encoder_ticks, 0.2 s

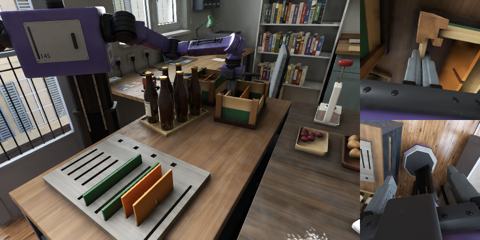R joints 156 53 56 108 -5 -125 111, 401 -240 413, 0 0 -100, -35 -94 0, 94. L joints 125 140 72 97 -74 -123 -34, 143 694 78, -2 1 -100, 60 80 0, 6. Torso joints 836. Base. Camera 1026 356 446, -87 9 -48, 13 99 -4
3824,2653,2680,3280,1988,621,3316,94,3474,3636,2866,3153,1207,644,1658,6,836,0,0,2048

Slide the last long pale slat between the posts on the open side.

3824,2654,2680,3281,1987,622,3316,94,3470,3640,2838,3143,1173,699,1626,0,836,0,0,2048
